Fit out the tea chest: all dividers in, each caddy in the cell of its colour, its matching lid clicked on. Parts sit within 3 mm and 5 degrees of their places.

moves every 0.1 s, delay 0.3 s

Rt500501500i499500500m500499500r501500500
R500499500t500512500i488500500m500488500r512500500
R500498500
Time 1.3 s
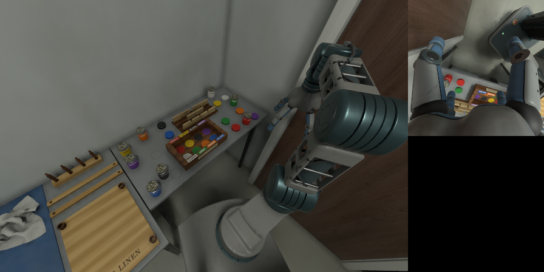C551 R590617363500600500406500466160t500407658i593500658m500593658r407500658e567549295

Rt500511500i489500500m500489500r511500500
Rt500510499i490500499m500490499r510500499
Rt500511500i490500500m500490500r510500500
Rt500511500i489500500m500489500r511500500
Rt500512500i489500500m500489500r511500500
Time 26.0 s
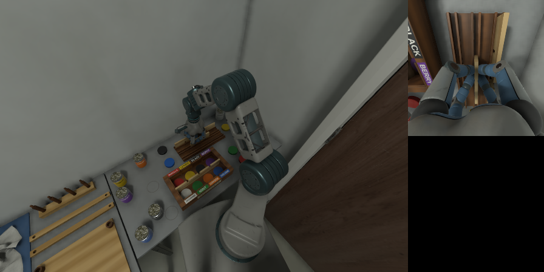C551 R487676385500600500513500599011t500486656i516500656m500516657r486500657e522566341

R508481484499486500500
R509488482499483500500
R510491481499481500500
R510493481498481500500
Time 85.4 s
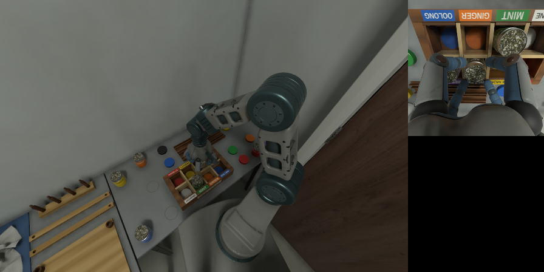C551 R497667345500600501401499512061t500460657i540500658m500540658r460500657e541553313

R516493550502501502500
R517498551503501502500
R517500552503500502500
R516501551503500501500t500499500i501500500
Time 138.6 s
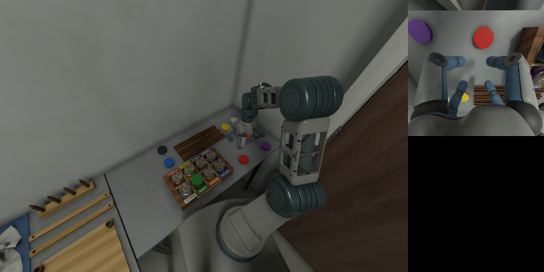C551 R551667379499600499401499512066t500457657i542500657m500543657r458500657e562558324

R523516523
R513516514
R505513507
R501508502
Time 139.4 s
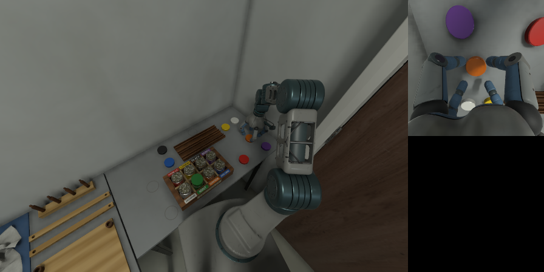C551 R569678398500600499401500512066t500457657i542500657m500543657r458500657e568570341

R500507500e502506500
R500513499
R501517499
R500515500501500500500t500505500i496500500m500496500r504500500
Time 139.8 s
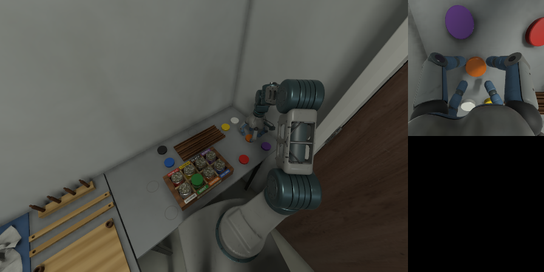C551 R569678398500600500401500512066t500457657i542500657m500543657r458500657e568570341

R500511500
R500506500m500496500r504500500
Rt500505500i496500500m500496500r504500500
Ri496500500m500496500r504500500
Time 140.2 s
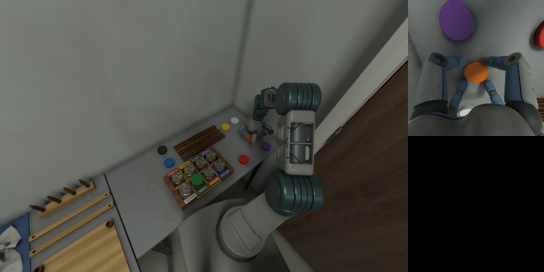C551 R570685398500600500401500512062t500460657i541500657m500541657r459500657e569573342

Rt500505500m500496500r504500500
Rt500505500i496500500m500496500r504500500
Rt500501500i500500501m500499500r501500500
Rt500510496i485500495m500485495r515500495
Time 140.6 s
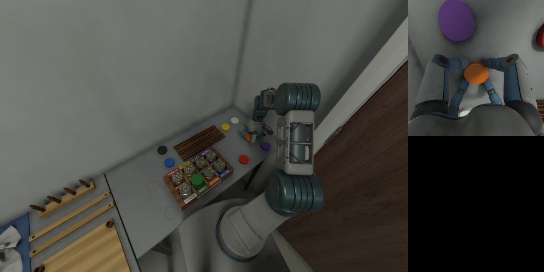C551 R570685398500600501401500512053t500465658i536500657m500537657r464500657e569574343

Rt500519491i472500487m500471487r529500487
R498498499t500524489i463500481m500463481r537500481
R497490497
R490482490i465500482
R480476480501500501500i466500482
R471476471
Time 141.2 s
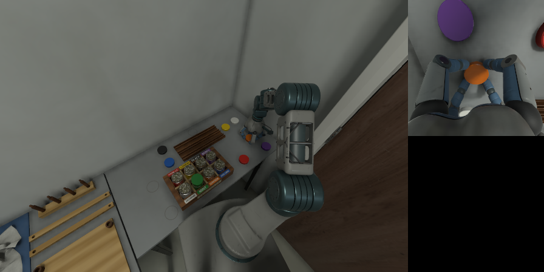C551 R569685398500600500401500512048t500467656i534500657m500535657r466500657e568573343

R465479465502500502500
R462482462
R461483461501500502500
R461483461501500502500
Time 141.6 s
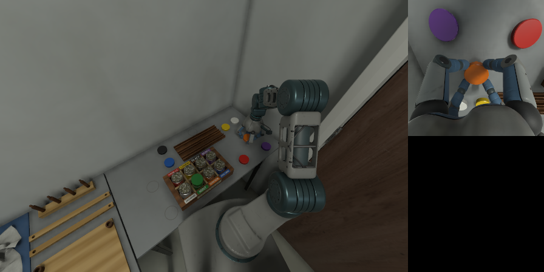C551 R562677390499600502401499512048t500468656i533500656m500535657r467500657e566565334

R461484461501500502500
R461484461501500502500
R460484462501500502500
R461483462501500502500
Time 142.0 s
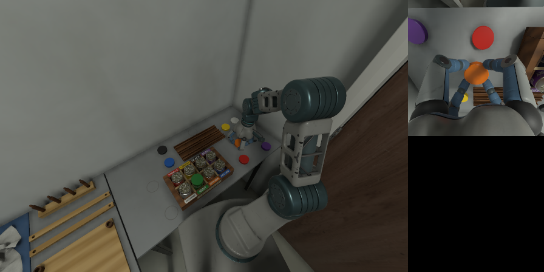C551 R547669374497600505401496512048t500468656i533500656m500535657r467500657e562556319

R461483461501500501500
R461483461501500501500
R461484462501500502500
R462486463501499502500
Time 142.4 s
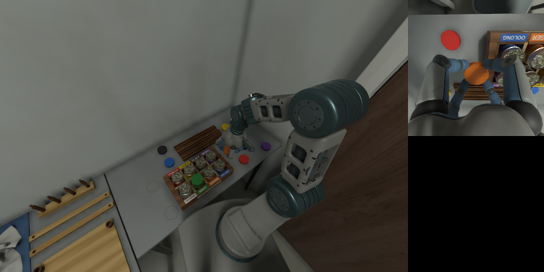C551 R531663357495600508401494512048t500468656i533500656m500535657r467500657e560550304

R464490465501499502500e503500491
R471497472
R482505481500500501500
R490510492
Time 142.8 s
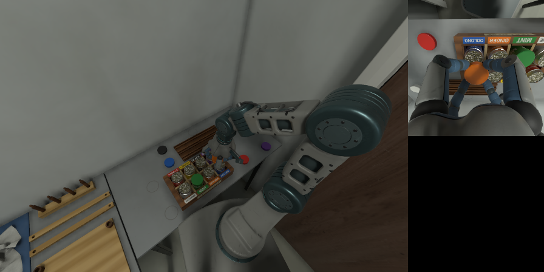C551 R515656341493599511401491512048t500468656i533500656m500535657r467500657e564549296

R496509497
R499504499
hold
Rt500521491i466501482m500464481r535501481
